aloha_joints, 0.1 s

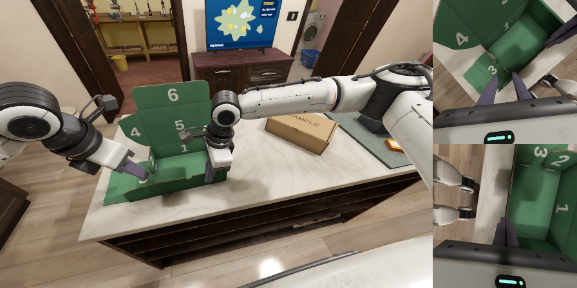R joints 93 32 -100 108 91 -71 -15, 422 -62 908, 2 18 -98, 100 0 2, 3. L joints 64 42 -55 120 72 -100 33, 442 136 979, 24 -18 -96, -58 -81 1, 42. Torso joints 376. Base. Head -14 46. Camera 148 -20 1346, 68 -17 -72, -25 -97 0
[1.121, 0.726, -0.951, 2.103, 1.254, -1.745, 0.571, 0.33, 1.620, 0.561, -1.752, 1.878, 1.595, -1.232, -0.267, 0.02, 0.376, 0.000, 0.000, 0.000, -0.248, 0.800]

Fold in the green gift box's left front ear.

[1.056, 0.878, -0.881, 2.211, 1.346, -1.741, 0.649, 0.33, 1.619, 0.562, -1.752, 1.878, 1.593, -1.231, -0.267, 0.00, 0.377, 0.000, 0.000, 0.000, -0.245, 0.799]
